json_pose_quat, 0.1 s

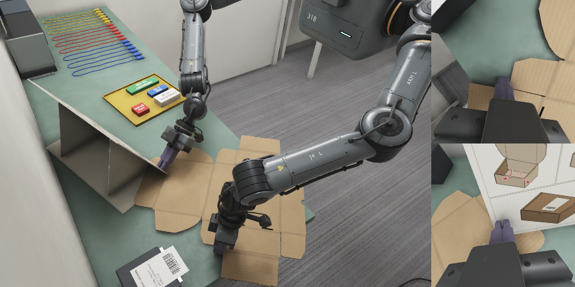R 649 -58 864, 72 24 -65, 30 -95 -2, 4. L 646 263 836, 21 0 -98, -66 -74 -14, 0. Base. Camera 892 578 1622, -41 -58 -70, -84 55 3
{"right": {"position": [0.649, -0.058, 0.864], "rotation": [0.071, -0.898, -0.133, -0.414], "gripper": 0.004}, "left": {"position": [0.646, 0.263, 0.836], "rotation": [0.037, -0.926, 0.361, -0.100], "gripper": 0.000}, "base": [0.000, 0.000, 0.000]}

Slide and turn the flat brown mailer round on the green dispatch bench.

{"right": {"position": [0.650, -0.059, 0.863], "rotation": [0.068, -0.899, -0.131, -0.412], "gripper": 0.005}, "left": {"position": [0.644, 0.262, 0.836], "rotation": [0.034, -0.927, 0.361, -0.095]}}
